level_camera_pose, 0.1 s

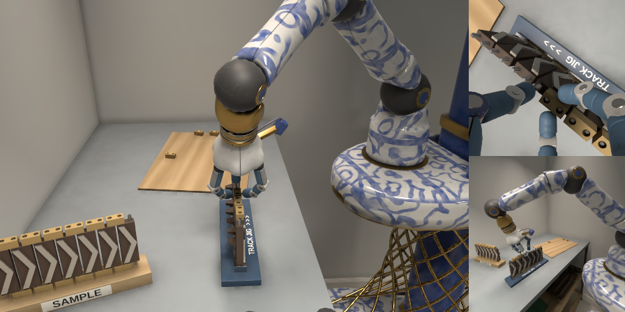R 1 394 688, -2 90 43, 7 43 -90, 26, tips 0 -21 147, 18 11 147, -18 11 146. Base. Camera 1375, 0 43 90, 100 1 0
R500598422498590543507543410026t500500500i500500500m500500500 B500500500

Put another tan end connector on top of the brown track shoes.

R500597422498590543506543410028i501500500m498500501
